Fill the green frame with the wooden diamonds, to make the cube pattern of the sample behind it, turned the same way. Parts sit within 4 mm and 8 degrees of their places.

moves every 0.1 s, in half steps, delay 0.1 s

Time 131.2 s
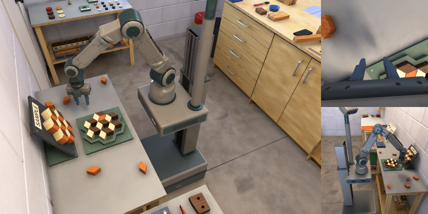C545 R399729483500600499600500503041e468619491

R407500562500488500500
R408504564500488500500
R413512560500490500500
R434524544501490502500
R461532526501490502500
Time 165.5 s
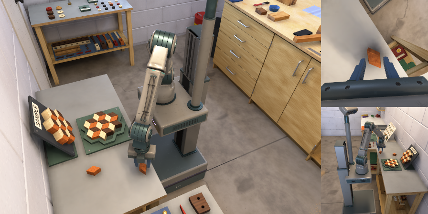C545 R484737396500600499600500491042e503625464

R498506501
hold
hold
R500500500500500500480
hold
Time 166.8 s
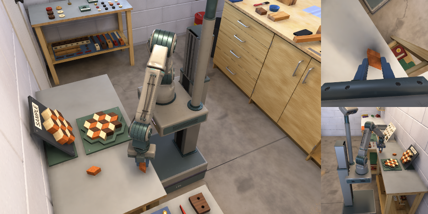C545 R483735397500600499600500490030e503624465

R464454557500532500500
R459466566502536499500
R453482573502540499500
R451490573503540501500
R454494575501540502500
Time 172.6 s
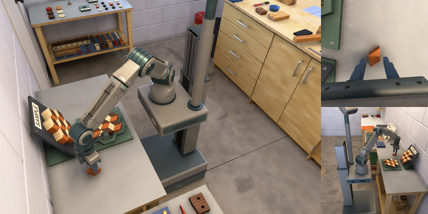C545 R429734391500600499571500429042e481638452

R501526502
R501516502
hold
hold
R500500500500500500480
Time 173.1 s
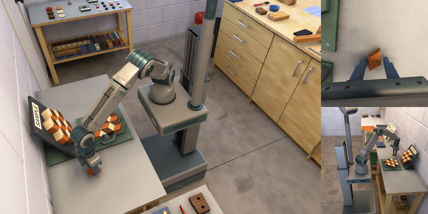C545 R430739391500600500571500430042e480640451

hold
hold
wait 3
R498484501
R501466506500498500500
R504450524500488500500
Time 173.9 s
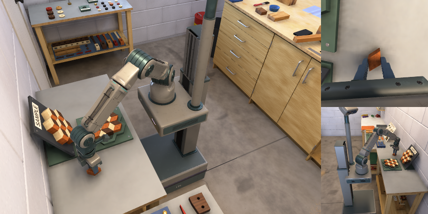C545 R430738391500600500571500430030e480640451

R512446547500478500500
R515452565500470500500
R518466577500466500500
R519480583501466497500
R518488586502466499500
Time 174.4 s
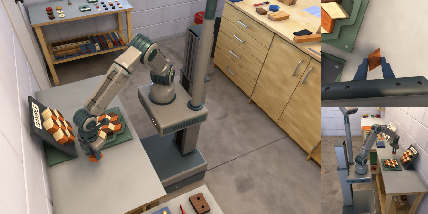C545 R432727403499600499584500445030e483628463

R520494587502466499500
R520498587500466500500
R520500587500466500500e517468560
R519502583500466500500
R518506571502468499500
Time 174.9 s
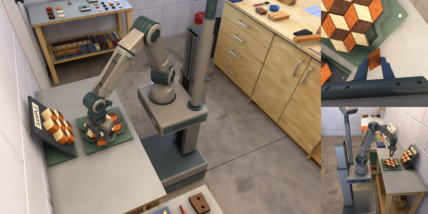C545 R437725423500600499595500469030e486618480

R512510554502472499500
R506508530500482500500
R503504512500492500500
hold
hold
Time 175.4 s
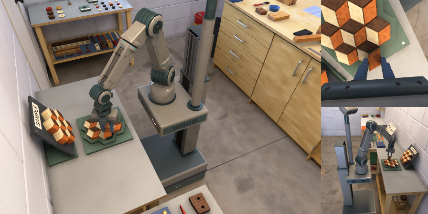C545 R440727437500600499600500492030e488615487

hold
R500502500
R500508500500502500500
R500514500
R500516500
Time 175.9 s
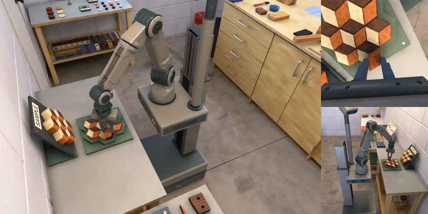C545 R440728437500600500600500491030e488615487

R499518503
R499522503500498500500
R499524503
R500524500
R500516500
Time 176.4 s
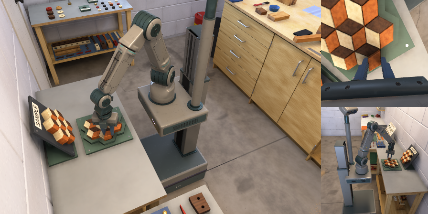C545 R440733437500600500600500492030e486616484

hold
hold
hold
R500500500500500500510
R500500500500500500508
hold
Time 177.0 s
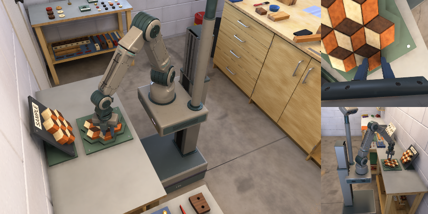C545 R440735437500600499600500492034e485617483

hold
hold
hold
R502484499
R503464501500500500532
R506438504
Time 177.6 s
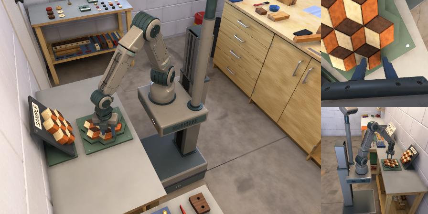C545 R440733437500600500600500492038e486616483

R512422508
R522416510
R531416515
R538422518
R544428522
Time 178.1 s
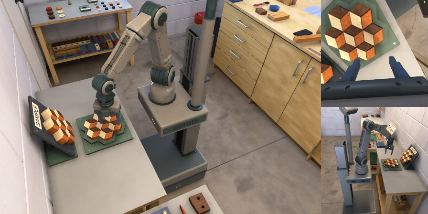C545 R444716439500600499600500492070e493611496

R544442522
R538458518
R522478510
hold
hold
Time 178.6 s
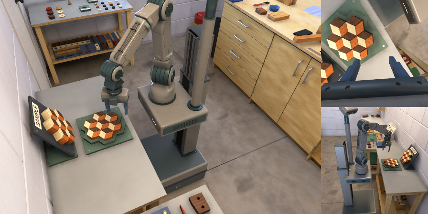C545 R453702444500600499600500492070e499608510

hold
hold
hold
hold
hold
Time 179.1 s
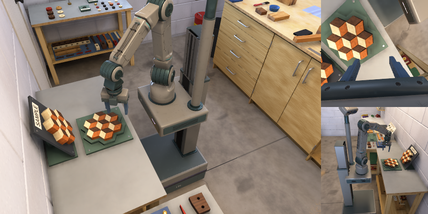C545 R453702444500600500600500492070e499608510

hold
hold
hold
hold
hold
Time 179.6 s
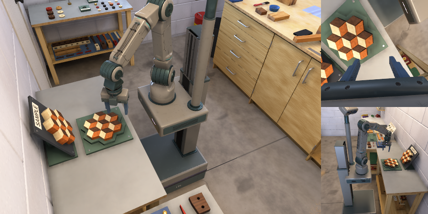C545 R453702443500600500600500492070e499608510

done
